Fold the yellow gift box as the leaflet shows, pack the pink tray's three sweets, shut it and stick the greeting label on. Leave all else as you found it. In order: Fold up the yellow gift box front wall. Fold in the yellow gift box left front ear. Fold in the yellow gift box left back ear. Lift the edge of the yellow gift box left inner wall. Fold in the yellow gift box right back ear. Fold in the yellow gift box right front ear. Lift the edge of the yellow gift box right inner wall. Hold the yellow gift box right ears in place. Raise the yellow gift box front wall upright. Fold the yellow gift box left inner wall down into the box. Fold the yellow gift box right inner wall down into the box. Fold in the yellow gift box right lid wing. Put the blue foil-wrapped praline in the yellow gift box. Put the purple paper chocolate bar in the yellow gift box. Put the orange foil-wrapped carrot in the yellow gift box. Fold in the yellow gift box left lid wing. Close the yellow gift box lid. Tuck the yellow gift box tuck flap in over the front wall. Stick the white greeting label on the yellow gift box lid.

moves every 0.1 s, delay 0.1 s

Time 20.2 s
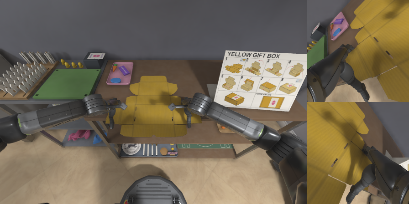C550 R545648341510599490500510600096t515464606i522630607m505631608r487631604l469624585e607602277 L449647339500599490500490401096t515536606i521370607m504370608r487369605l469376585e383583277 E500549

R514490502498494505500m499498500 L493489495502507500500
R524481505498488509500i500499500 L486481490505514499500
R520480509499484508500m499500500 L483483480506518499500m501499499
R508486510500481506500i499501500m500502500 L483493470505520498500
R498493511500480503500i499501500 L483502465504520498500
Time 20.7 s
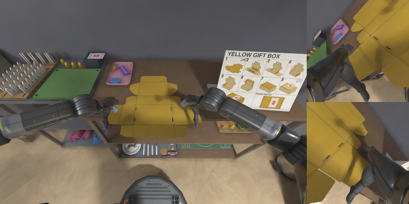C550 R551643343503599489486511598096t515464606i522628607m504629609r487631604l469624585e614596273 L445642336500600495484495401096t515536606i521370607m504371609r487369605l469376585e376578269 E500549

R495496511500480502500 L482503465504520498500
R493498511500479501500 L483503465504520498500
R493498511500479501500 L483503465504519498500
R493498511500479501500 L484505464504519497500
R494498511500480501500 L486509463505519497500
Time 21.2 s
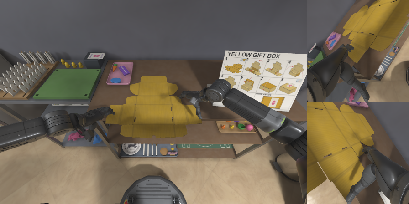C550 R549641349503599490452511587096t515464606i521629607m504631609r487631604l469624585e614593276 L437644319502600503452503412096t515536606i521370607m504370608r487369605l469376585e366569250 E500549

R494498510500481501500 L493517464506515496500
R494498509500482501500 L500525465506510496500
R495498508500485500500 L505527469505507496500
R497499507500488500500 L507523475504504496500
R498499505500490500500 L508520481503502496500
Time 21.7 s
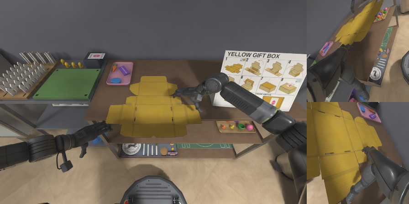C550 R546640354505599491427510568096t515464606i521629607m504631609r487631604l469624585e610592282 L434653302510599511434515427096t515536606i521370607m504370608r487369605l469376585e364564238 E500549

R498499505500490501500 L508520483503502497500
R497498506500489501500 L512521483504501498500
R496499508499486501500 L526524483505499498500
R494498510499482501500 L541525486505496499500
R493498511500480501500 L552523492505494501500
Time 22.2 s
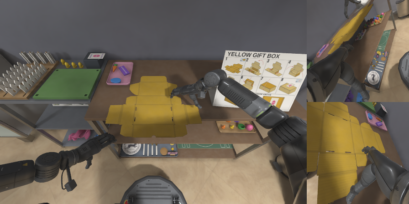C550 R544640357506599491415510552096t515464606i521629607m504631609r487631604l469624585e606592286 L440664293515597517433522429096t515536606i521370607m504370608r487369605l469376585e365573237 E500549

R493499511500480501500 L555518496504493503500
R493500511500480500500 L557515498503493503500
R491502512500480500500 L558512501503494502500
R488505514500479500500 L558508504502495502500
R486510516500480500500 L557502506501495501500
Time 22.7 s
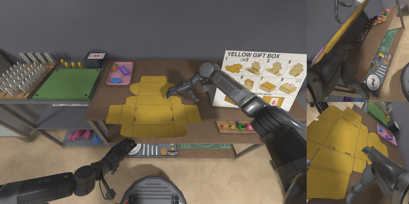C550 R540640362508599493402509520096t515464606i521629607m504631609r487631604l469624585e594590295 L467673292510596525441526424096t515536606i521370607m504370608r487369605l469376585e378602240 E500549

R484513516500481500500 L558498509500496500500
R486516513500484500500 L551497509500497500500
R491515507501490500500 L531498505
R497513502
R501507499 L500499499
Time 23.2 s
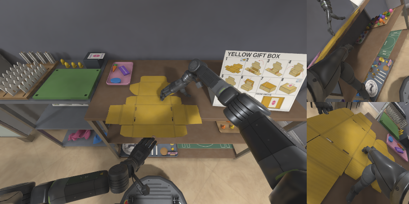C550 R533647369509599495401508491096t515464606i521629607m504631609r487631604l469624585e574587304 L492674295508596525445525420096t515536606i521370607m504370608r487369605l469376585e398622246 E500549

hold
Rm500499501
hold
hold
hold
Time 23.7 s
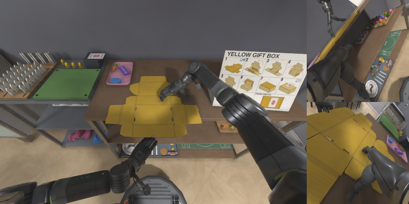C550 R533648370507600496401507490096t515464606i521629607m504631607r487631604l469624585e574587305 L492674296508596526445526420096t515536606i521370607m504370608r487369605l469376585e398622246 E500549

Rm500498502
L500500501
hold
hold
R501504499m500498503
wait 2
L500491500500500499500
Rm499498503 L500480500500501499500
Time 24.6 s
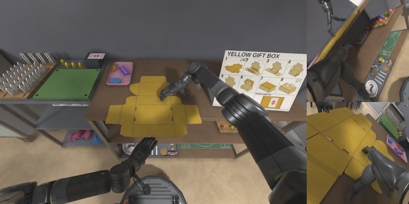C550 R533648370507600496401506490096t515464606i521629607m504631608r487631604l469624585e574587305 L492674296508596526445526420096t515536606i521370607m504370608r487369605l469376585e398622246 E500549

L501468500499502497500e491491511
L502462499498504496500
L503459500497505495500
L503458502497506495500
L504459507497507496500
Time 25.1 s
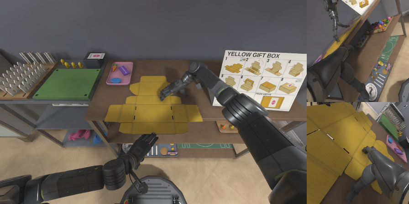C550 R533647370506600496401506490096t515464606i521629607m504631608r487631604l469624585e574587305 L493659295514596523443527422096t515536606i521370607m504370608r487370605l469376585e394617251 E500549

L503460511497508497500
L503461515497508497500e493477532
L503460517496508497500r500499499
Rm499498502 L504462520496506498500
L505465523496503499500
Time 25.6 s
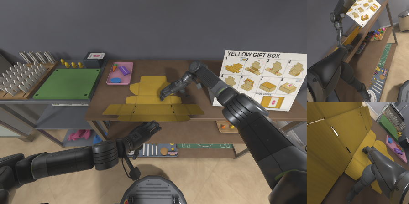C550 R533647370506600496401506490096t515464606i521629607m504631608r487631604l469624585e574587305 L495639301522596515435526429096t515536606i521370607m504370608r487370605l469376585e390607264 E500549

L506467525497500500500
L507468527497498502500r500498499
Rm499498502 L507470529498497502500r500499500
L507473532498497502500r500501500
L506476534498497502500r500501500
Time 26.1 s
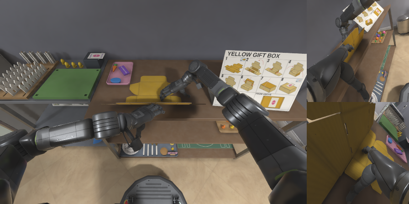C550 R533647370506600496401506490096t515464606i521629607m504631608r487631604l469624585e574587305 L498623313521597510434522428096t515536606i521370607m504370608r487368604l470377586e395599279 E500549

L505479536498497502500r500501500e514482525
L504483538498497502500
L503486539l500498497
L502489539499499502500
L501492540498500502500l499497496
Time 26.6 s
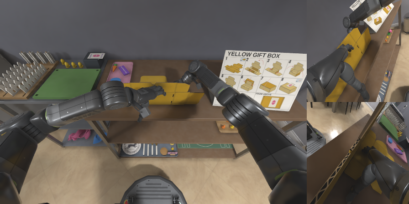C550 R533647369506600496401506490096t515464606i521629607m504631608r487631604l469624585e574587305 L500614331518598507437517424096t515536606i521370607m504370608r487369604l470377586e402592291 E500549

L500495529l498495493
L500497514
hold
Rm498497502
L499500499
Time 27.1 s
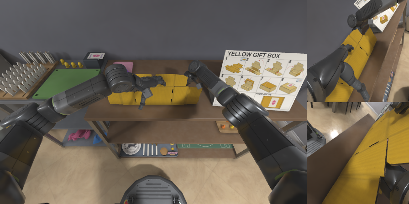C550 R533647369506600496401506490096t515464606i521629607m504631608r487631604l469624585e574587304 L500612342516599505437514424096t515536606i521370607m504370608r487369604l469374582e405589295 E500549

hold
hold
hold
hold
L498509478501500499500
L496519456502501499500l500499498
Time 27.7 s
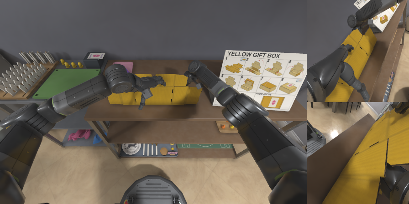C550 R533647369506600496401506490096t515464606i521629607m504631607r487631604l469624585e574587304 L500612342516599506437515424096t515536606i521370607m504370608r487369604l469374582e405589295 E500549

Rm498497503 L496525442502502498500
L496524443502502498500
L496526445502502497500e483520470
L495530447502502497500e482520466
Rm499497503 L493537453503503497500l500499499
